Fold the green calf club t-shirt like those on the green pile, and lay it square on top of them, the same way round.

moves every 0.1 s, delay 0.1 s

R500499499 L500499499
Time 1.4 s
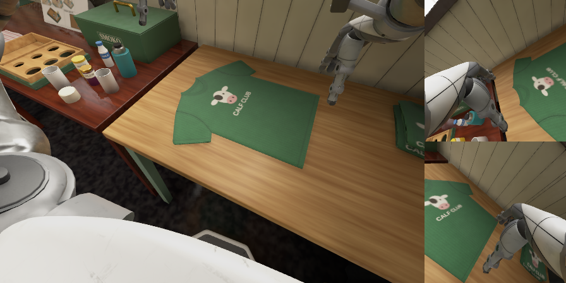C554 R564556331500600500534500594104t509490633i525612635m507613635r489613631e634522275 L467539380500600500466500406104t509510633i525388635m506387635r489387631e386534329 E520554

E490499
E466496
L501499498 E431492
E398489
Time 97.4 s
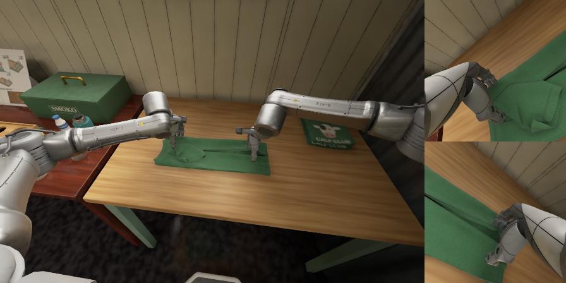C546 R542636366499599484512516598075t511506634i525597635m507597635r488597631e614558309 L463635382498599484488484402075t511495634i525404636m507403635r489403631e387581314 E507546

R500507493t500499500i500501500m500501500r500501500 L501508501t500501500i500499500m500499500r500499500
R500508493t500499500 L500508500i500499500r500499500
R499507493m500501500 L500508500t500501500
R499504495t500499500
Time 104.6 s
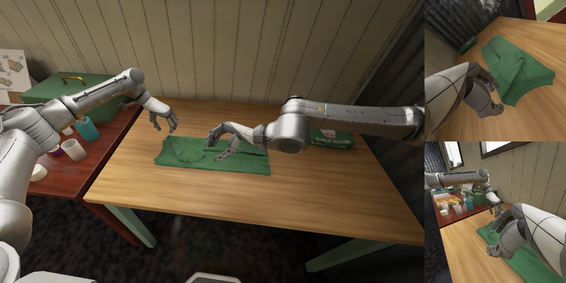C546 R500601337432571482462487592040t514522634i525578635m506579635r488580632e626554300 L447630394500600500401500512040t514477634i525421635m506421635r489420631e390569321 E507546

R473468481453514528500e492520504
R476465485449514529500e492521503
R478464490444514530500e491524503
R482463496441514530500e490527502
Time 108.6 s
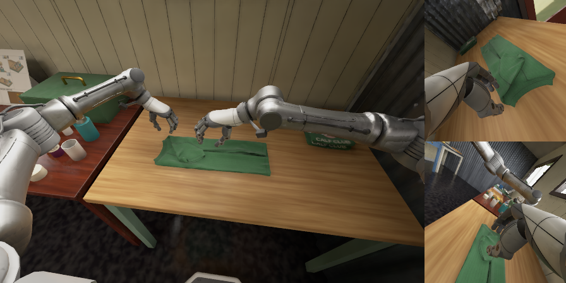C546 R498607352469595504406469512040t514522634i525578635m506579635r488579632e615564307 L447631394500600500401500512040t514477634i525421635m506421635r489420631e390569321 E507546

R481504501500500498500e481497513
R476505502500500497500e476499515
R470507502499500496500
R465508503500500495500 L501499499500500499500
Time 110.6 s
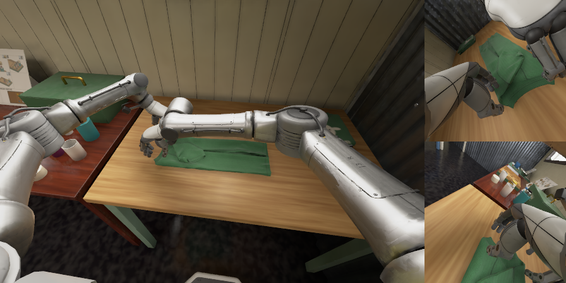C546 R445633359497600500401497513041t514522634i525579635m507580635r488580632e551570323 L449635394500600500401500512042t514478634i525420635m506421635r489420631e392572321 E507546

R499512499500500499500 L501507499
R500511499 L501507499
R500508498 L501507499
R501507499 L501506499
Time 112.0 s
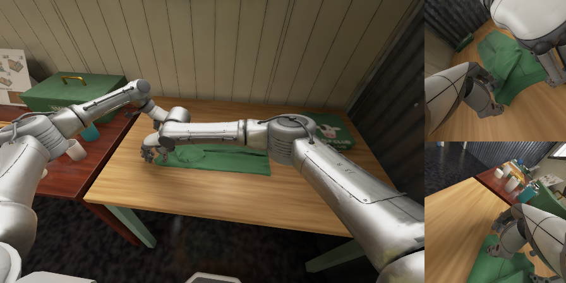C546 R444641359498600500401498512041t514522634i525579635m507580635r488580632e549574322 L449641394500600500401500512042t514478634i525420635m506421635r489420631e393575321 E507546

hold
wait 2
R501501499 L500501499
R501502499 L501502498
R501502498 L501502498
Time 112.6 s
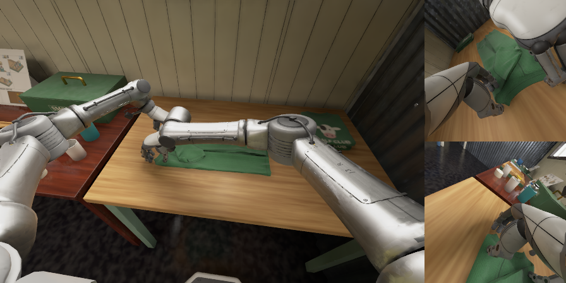C546 R444641359498600500401498512041t514522634i525579635m507580635r488580632e549574322 L449641394500600500401500512042t514478634i525420635m506421635r489420631e393575321 E507546

R501502498 L501502499
R501502498 L500502499
L501502498m500499500
Rt500499500 L501502498
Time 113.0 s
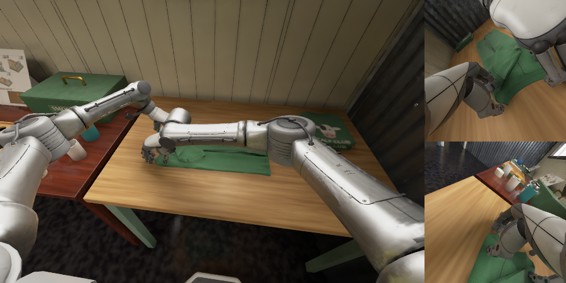C546 R444643359498600500401498512041t514522634i525579635m507580635r488580632e549575321 L449643394500600500401500512042t514478634i525420635m506421635r489420631e394576321 E507546

R500500499
R500501499 L500502499
R501501499
Rt500500501
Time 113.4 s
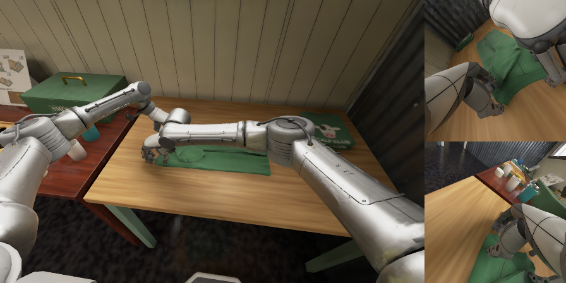C546 R444643359498600500401498512041t514522634i525579635m507580635r488580632e548575322 L449643394501600500401501512042t514478634i525421635m506421635r489420631e394576321 E507546

hold
R501501499500500500500
Rt500499500
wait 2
R501501499500500499500 L500502499500500500500i501499500m500498500r500499500
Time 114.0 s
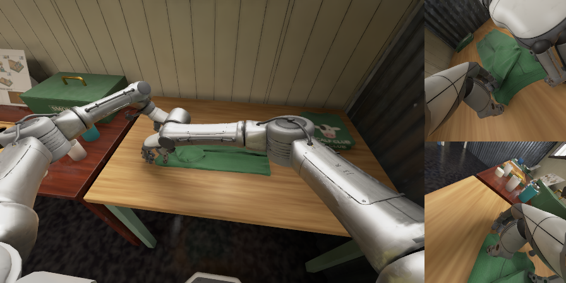C546 R444643359499600500401499512041t514522634i525579635m507580635r488580632e548575322 L449643394501600500401501512042t514478634i525421635m506421635r489420631e394576321 E507546

R500502499500500497500 L500502499499500497500i501498501m500497501
R500502499499500496500t500498500 L500502499499500496500
L500502499
L501502498
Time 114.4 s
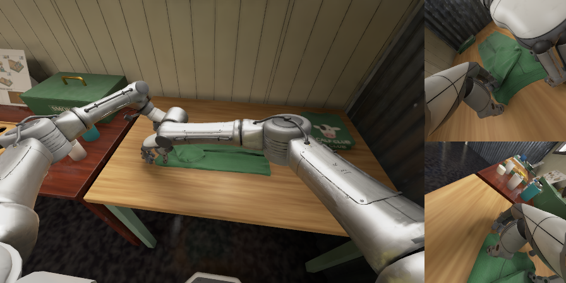C546 R444643359503600499401503512041t514522634i525579635m507580635r488580632e546574322 L449643394505600499401505512042t514478634i525420636m506420635r489419631e394577321 E507546

R502501499
hold
Li500498500
R501502499t500502500i500497500m500497500r500497500 L501503499t500497500i500503499m500503500r500503500
Rt500506500m500498500r500494500 Lt500496500i500504499m500501500r500506500
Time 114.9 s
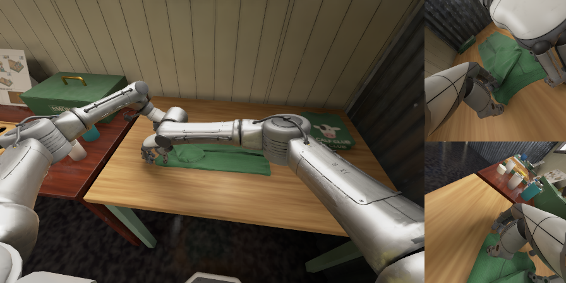C546 R444643359503600499401503512041t514522634i525579635m507580635r488580632e545573322 L449643394505600499401505512042t514478634i525420636m506420635r489419631e394577321 E507546

Rt501518497i499491499m500495499 L501502499t501488498i499509499m500503499r500506500
Rt503529492i499485496m500492498r500496500 L500502499500500500500t502478495i499513498m500505499r500504500
Rt502525493i499487497r500497500 L500502499t502477494i499514497m500507499r500503500
Rt500510497i500495499r500495500 Lt498508502i500496501m500500501r500497500
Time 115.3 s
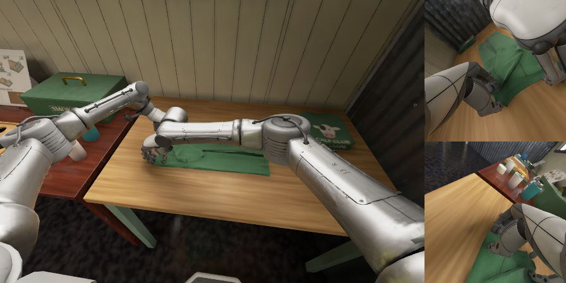C546 R444643360503600499401504512020t516536632i524570634m506574634r488574632e545574322 L449643394505600499401506512026t516467632i525427635m506423634r489426631e394577321 E507546

R501500498t498498502m500497501r500494500 L500502499t497513504i500495502m500499502r500499500
Rt498494503i501501501m500499501 Lt498510503i500496501m500498501r500501500
R501501499t498493503i501502501m500499501r500496500 Lt500495499i500501500m500501500r500506500
R501502500t498493502 Lt500492499i500503500m500501500r500506500
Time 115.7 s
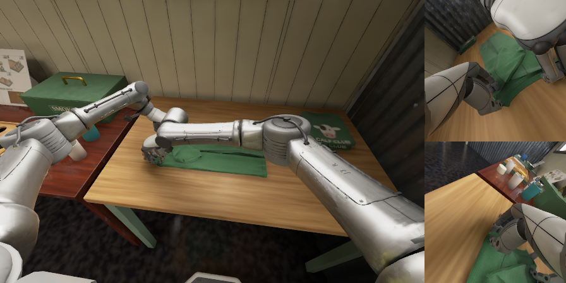C546 R444644359503600499401503512008t518543630i524566633m506570634r488568632e546574322 L449643394506600499401506512025t515469634i524429635m506426635r489425631e394577321 E507546

Rt498492503i500501501r500498500 Lt500496499i500501500
Rt498492503i500501501 Lt499500500
R502503499i500501501 L500503499t500497499i500502499m500501500r500501500
R502503499t498492503i500502501m500501501r500502500 Lt500492498i500505499m500503500
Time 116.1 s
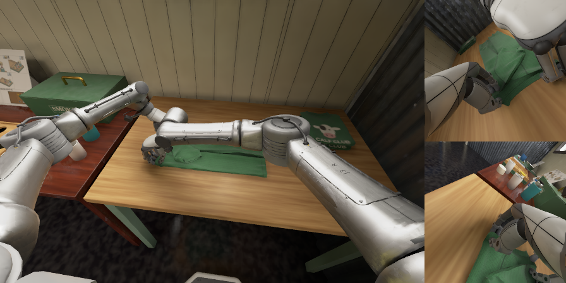C546 R444644359503600499401503512011t517541632i525567635m506569635r488566632e545574322 L449643394506600499401506512019t516464633i524431634m506427634r489431631e394578321 E507546

Rt499493503i500500501m500498501 Lt501485495i499509498m500505499
R502502499t499498501i500498500m500499500r500499500 L500503499t502479491i499513496m500507498r500501500
Rt500506499i499494498m500496499r500497500 Lt501483493i499512497m500506499r500502500
Rt500507498i499493498r500496500 Lt500489496i499508498
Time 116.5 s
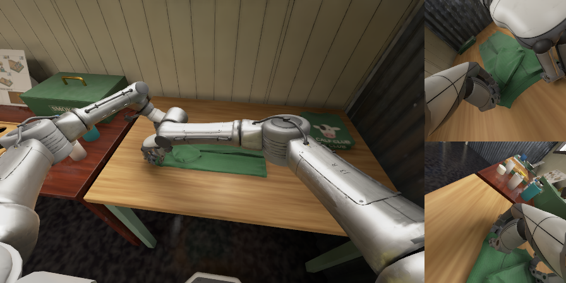C546 R444643359503600499401503512010t517541632i524566635m506568635r488566632e545574322 L449644394506600499401506512000t519451629i524437633m506433633r489432631e394578321 E507546

Rt501512496i499491497m500495498 L500503499t500487495i499510497m500503500r500502500
R501502499t501516494i499490497m500494498r500498500 Lt501485493i498512496m500504499r500503500
Rt501519492i499489496m500493498 L500503499t501484493i498513496r500503500
Rt502520491i499488495r500499500 Lt501484493m500503500r500503500
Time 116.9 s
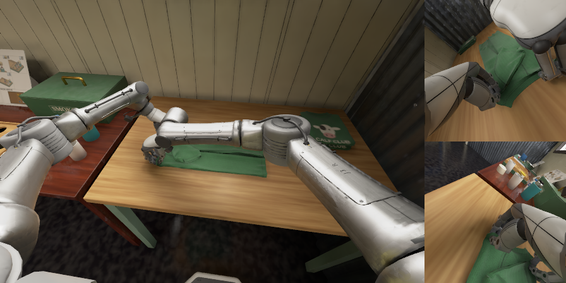C546 R444644359503600499401503512002t518545631i524562634m507564634r488563632e545574322 L449644394506600499401506512000t519451630i524437633m506437632r489435631e394578321 E507546

Rt502521490i499487495m499494498r500498500 Lt501484493m500502500
Rt502521491i498486495 L500503499t501483492i498515495m500503500r500502500
Rt502521491m500494498r500498500 Lt501482492r500502500
Rt502521490m500494497 Lt501482491m500503499
Rt502522490i498484494m500493498r500498500 L501503499t501481491i498516494r500502500
Rt502522490 Lt501481491m500503499
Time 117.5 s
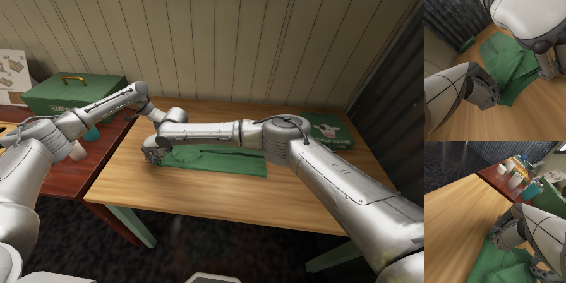C546 R444643359503600499401503512000t518546632i525562635m506562634r488559632e545574322 L449643394506600499401506512000t519451631i524437634m507439633r489440631e394577321 E507546

Rt502522490 Lt501481491
Rt502523490m500493497r500499500 Lt501481491
Rt502523489i497484494 Lt501481491i498517494m499504499
Rt502523489i497483493m500492497r500499500 L500503499t501481491
Rt502523489 Lt502480491r500501500
R501501499t502523489r500499500 L500502499t502479490i498517493
R501499499t502524489 L501500499t502479490i498518493m500504498
R501496499501500501500t502524489 L501497499501500501500t502479490r500501500
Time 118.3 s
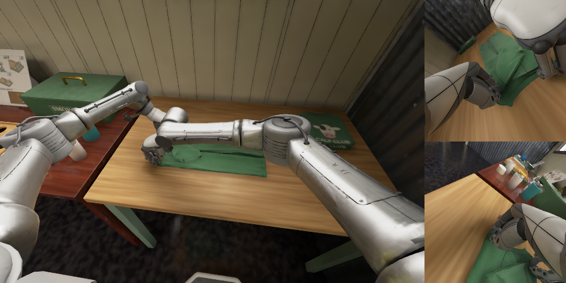C546 R444643359503600499401503512000t518546632i524562635m507562635r488558632e546574322 L449643394506600499401506512000t519451631i524437635m506440633r489441631e394577321 E507546

R502492499t502524488 L501493498t502479490
R503488498501501502500t502524488i498482493m499492496r500499500 L502488498501500502500t502479490
R503484498t502524488 L503484499t502480490r500501500
R503483498500500502500t502524489 L503483499t502480490i497519493
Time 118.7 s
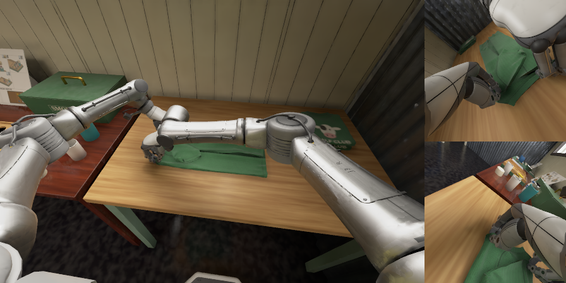C546 R445640359501600500401501513000t518547632i525562635m506561634r488557632e548573322 L450640394504600500401504512000t519450631i525437635m506440633r489442631e393576320 E507546

R503483499t502524488 L503483498500500501500t502480489
R504484498t502524488 L504484498500500502500t502479489m500505498
R504484498t502524488m500493497r500499500 L505484498t502479490r500501500
R506484498t502524488 L506484498501500502500t502479490i498520492
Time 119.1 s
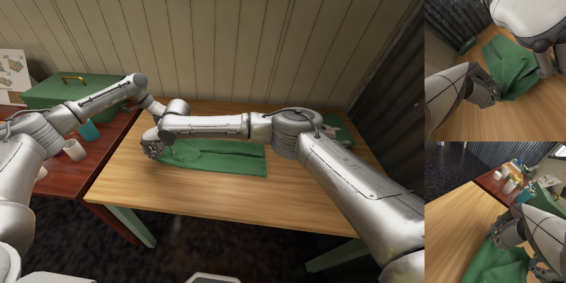C546 R446633359500600500401500513000t518547632i526562635m506560634r488557632e551570323 L451634393502600500401502512000t519450631i524437636m506441633r489443631e392573320 E507546

R507484498t502524488 L507483498t502479489
R507485498t502524488 L507485498500500501500t502479489m500506498
R506487498t502524488 L507487498500500501500t502479489r500501500
R505490498t502524488 L506490498t502479490
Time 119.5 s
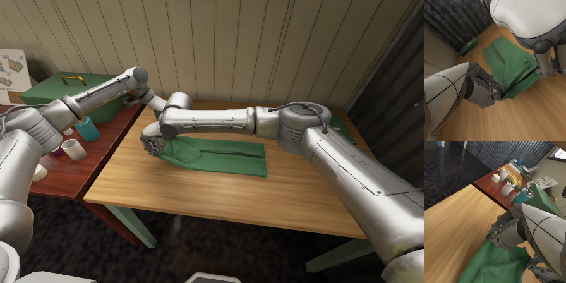C546 R448628359500600500401500513000t518547632i526562635m506560634r489556632e554567324 L453628393500600500401500512000t519449631i527439636m506441634r489443631e391570321 E507546

R504492498t502524488 L504492498t502479490
R503495498t502524488 L503494498t502479489
Rt502524488 Lt502479489i494519492
Rt502524488 Lt502479489
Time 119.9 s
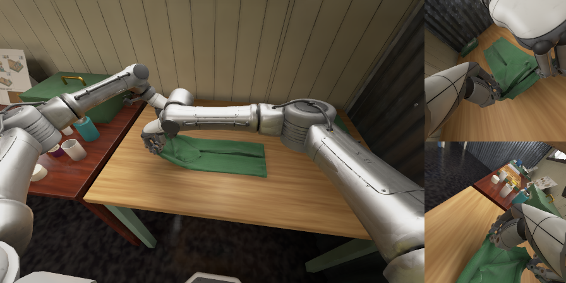C546 R449625358500600500401500513000t518547632i526562635m506560634r489556632e556565324 L454625393500600501401500512000t519449631i527438636m506441634r489444631e391569321 E507546

Rt502524488 Lt502479489i495520491
Rt502524488 Lt502478489
Rt502524488 Lt502479489
Rt502524488 L501499499500500501500t502479489
Rt502524488 Lt502479489
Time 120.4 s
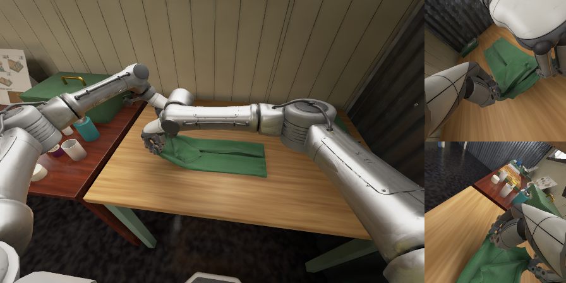C546 R449625358500600500401500513000t518547632i526562635m506560634r489556632e556565324 L454625393500600500401500512000t519448631i524436637m506441634r489444631e392569321 E507546

Rt502524488 Lt502479489
Rt502524488 Lt502479489
Rt502524488 Lt502480489
Rt502524488 L500499498t502480489
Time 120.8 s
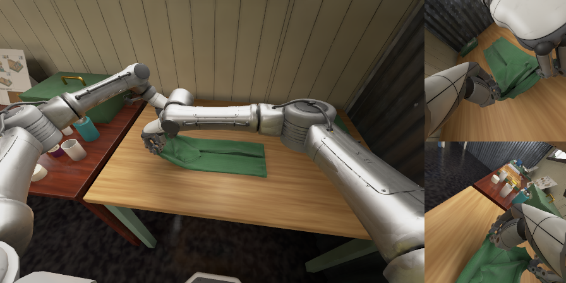C546 R449625358500600500401500513000t518547632i526562635m506560634r489556632e556565324 L454625393499600500401499512000t519448631i524436637m506441634r489444631e392568321 E507546

Rt502524488 Lt502479489
Rt502524488 Lt502479489
Rt502524488 Lt502479489
Rt502524488 Lt502480490
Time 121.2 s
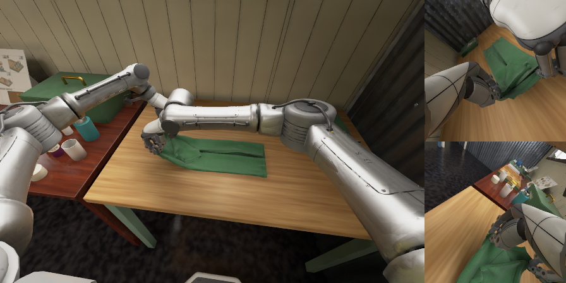C546 R449625358500600500401500513000t518547632i526562635m506560634r489556632e556565324 L454625393499600500401499512000t519448631i524436637m506441634r489444631e392568321 E507546

Rt502524488 Lt502480490
Rt502524488 Lt502480490
Rt502524488 Lt502480489
Rt502524488 Lt502480489
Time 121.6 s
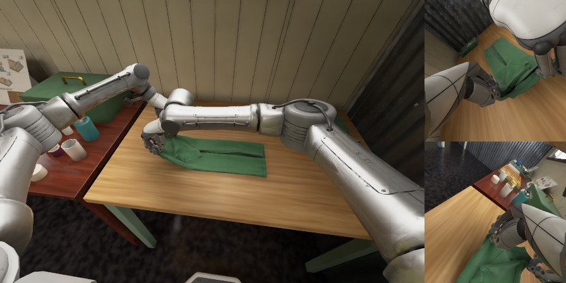C546 R449625358500600500401500513000t518547632i526562635m506560634r489556632e556565324 L454625393499600500401499512000t519447631i525436637m506441634r489444631e392568321 E507546

Rt502524488 Lt502480489
Rt502524488 Lt502480490
Rt502524488 Lt502480490
Rt502524488 Lt502480490
R502497499t502524488 L502497499t502480489
R503495498t502524488 L503495499t502481489
R504492498t502524488 L504492498t502481489
R506489498t502524488e503492502 L506489498t501481490e504494504
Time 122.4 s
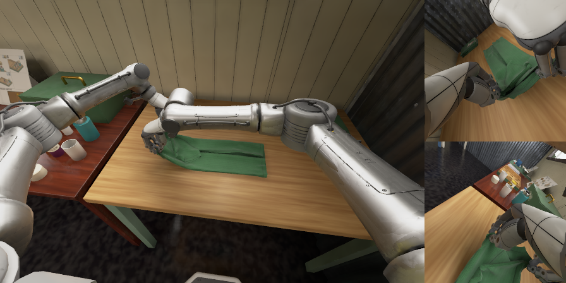C546 R450624358500600500401500513000t518547632i526562635m506560634r489556632e556565324 L455625393499600500401499512000t519447631i524435637m506441634r489444631e392568321 E507546

R508486498t502524488 L507486498t501481490e503492503
R509484498t502524488 L509484498t501481490
R511482497t502524488 L511482497t501481490
R513480497t502524488 L513480497t501481490
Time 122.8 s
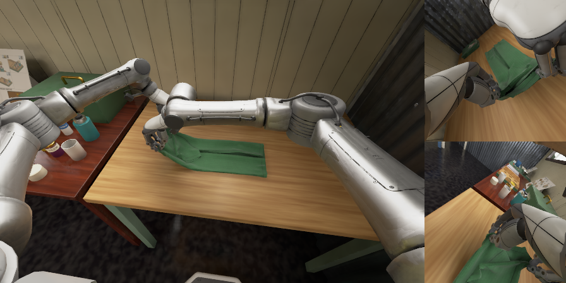C546 R452620358500600500401500513000t518547632i526562635m506560634r489556632e559561325 L457620393499600500401499512000t519446630i524435637m506441634r489444631e392565322 E507546

R515479496t502524488 L515479497t501481490
R516480497t502524488 L516480497499500500500t501481490
R517482497t502524488 L516482496t501481490
R517483497t502524488 L517482497t501481490
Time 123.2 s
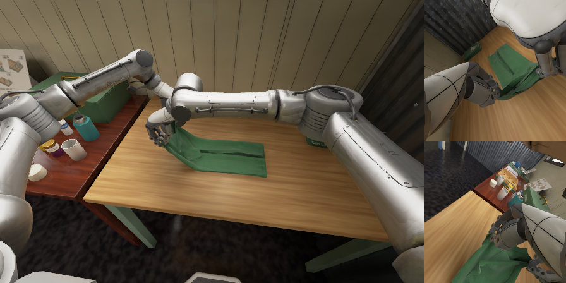C546 R458612357500600500401500513000t518547632i526562635m506560634r489556632e566557325 L463612392499600500401499512000t519446630i524435637m506441634r489444631e393562324 E507546

R517484496t502524488 L518484497t501481490
R518485496t502524488 L519485496t501482490
R520486496t502524488 L520485496t501482490
R521486497501500500500t502524488 L520486496t501482491
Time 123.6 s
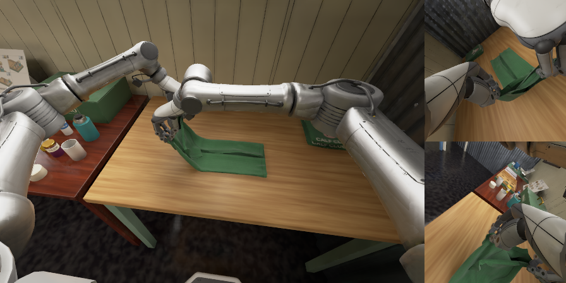C546 R465605356500600500401500513000t518547632i526562635m506560634r489556632e575553325 L470605391499600499401499512000t519446630i524435637m506441634r489444631e397559326 E507546

R522487497501500501500t502524488 L522486496t501482491e513493508
R523487496500500502500t502524488e522494496 L523486496500501501500t501482491e515493508
R524488496t502524488 L523487496t501482491e516492509
R524488496500500502500t502524488 L524489496501500501500t501482490e516496508
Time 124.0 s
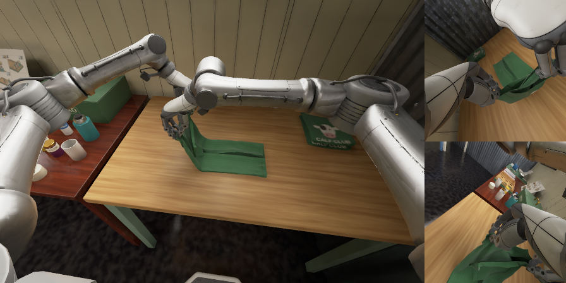C546 R474600355498600501401498513000t518547632i526562635m506560634r489556632e584550323 L479600390498600499401498513000t520446630i524434637m506441634r489444631e402556329 E507546

R524491496500500502500t502524488 L524491496501500501500t501482491e516495508
R524492496500500503500t502524488 L525491495501500501500t501482491e517496508
R524495496t502524488 L524494496500500502500t501482491
R524495496500499502500t502524488 L524495496t501482491
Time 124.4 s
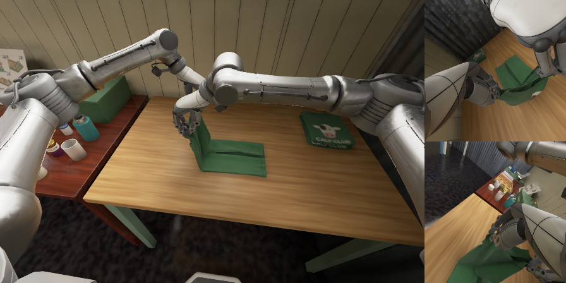C546 R482596354495600502401495513000t518547632i526562635m506560634r489556632e592549321 L487597389497600500401497513000t520446630i524434637m506441634r489444631e406554331 E507546

R525498496500500503500t502524488 L524498495500500501500t501482490
R525500496500500503500t502524488 L524500495501500501500t501482490
R525502496500500503500t502524488 L525501496501500502500t501482490
R525502496500500503500t502524488 L525501496501500502500t501482491
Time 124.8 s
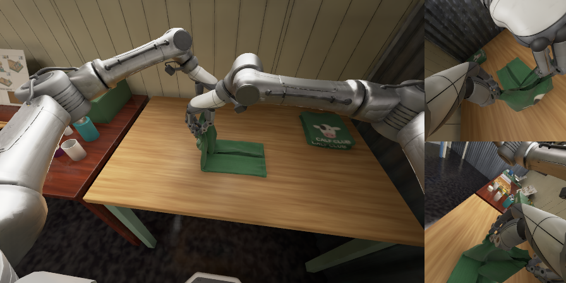C546 R492596353491600502401491513000t518547632i526562635m506560634r489556632e602551316 L497596388495600500401495513000t520445630i524434637m506441634r489444631e412554334 E507546

R526502496500500504500t502524488 L525502496501500502500t501482491
R525503496500500503500t502524488 L525503496500500502500t501482491
R524504495500500503500t502524488 L524503496500500502500t501482490
R523504496500500503500t502524488e518504487 L523503496501500502500t501482490
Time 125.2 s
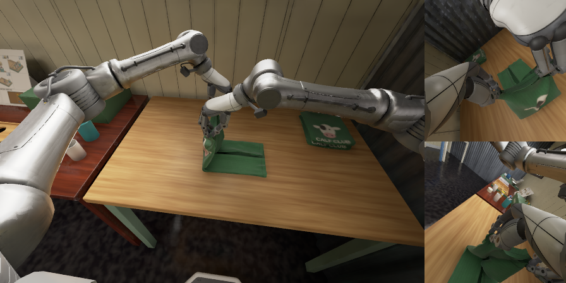C546 R502597352486599502402486513000t518547632i526562635m506560634r489556632e612554310 L507597387492600500401492513000t520445630i524434637m506441634r489444631e420554337 E507546

R522505496500500503500t502524488e517504487 L521505496t501482490
R521506497500500502500t502524488 L521506496501500501500t501482491
R520509497500500502500t502524488 L520508496t501482491
R520511496500500502500t502524488 L521510496500500501500t501482491
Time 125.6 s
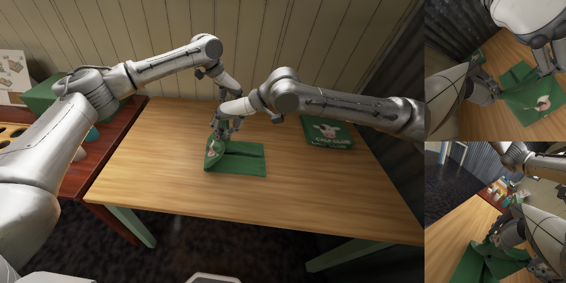C546 R511599351482598503403482513000t518547632i526562635m506560634r489556632e620556304 L516600386489599501401489513000t520445630i524434637m506441634r489444631e428555338 E507546

R520513496500500502500t502524488 L519512497500500502500t501482490
R519514496500500502500t502524488 L519513496t501482490e521503502
R518514497500500502500t502524488 L517514496501500501500t501482490
R515514497t502524488 L515514497t501482491
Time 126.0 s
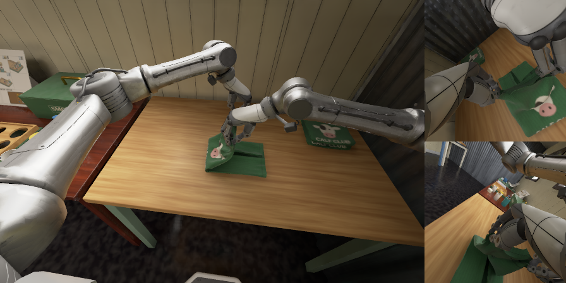C546 R519605350479598503403478513000t518547632i526562635m506560634r489556632e627560298 L524605385487599501402487513000t520445630i524434637m506441634r489444631e435556339 E507546

R512512498500500501500t502524488 L512512497t501482491
R509510498t502524488 L509510498t501482491
R507508498t502524488 L507508498t501482490
R505506498t502524488 L504506498t501482490
